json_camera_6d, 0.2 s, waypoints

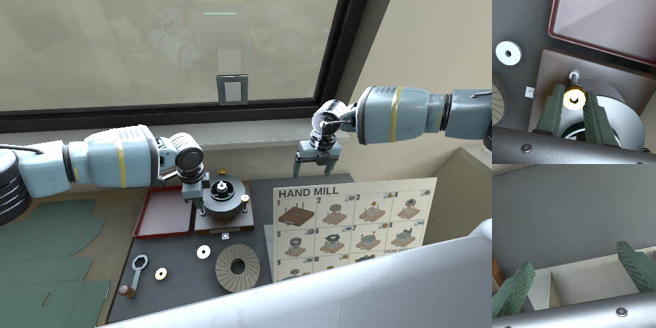R 218 29 640, 1 72 70, 100 -7 6, 97. L -148 117 612, -1 71 71, -13 -70 70, 23. Base. Head -12 45. Camera 1433, 0 -71 -71
{"right": {"position": [0.218, 0.029, 0.640], "rotation": [-0.092, -0.693, 0.715, 0.996, -0.074, 0.057], "gripper": 0.097}, "left": {"position": [-0.148, 0.117, 0.612], "rotation": [-0.991, 0.090, -0.098, -0.134, -0.700, 0.701], "gripper": 0.023}, "base": [0.000, 0.000, 0.000], "head": [-0.210, 0.784]}

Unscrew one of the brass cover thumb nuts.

{"right": {"position": [0.218, 0.029, 0.639], "rotation": [-0.092, -0.694, 0.714, 0.996, -0.073, 0.057], "gripper": 0.097}, "left": {"position": [-0.148, 0.117, 0.611], "rotation": [-0.944, 0.230, -0.235, -0.329, -0.673, 0.662], "gripper": 0.014}, "base": [0.000, 0.000, 0.000], "head": [-0.208, 0.785]}
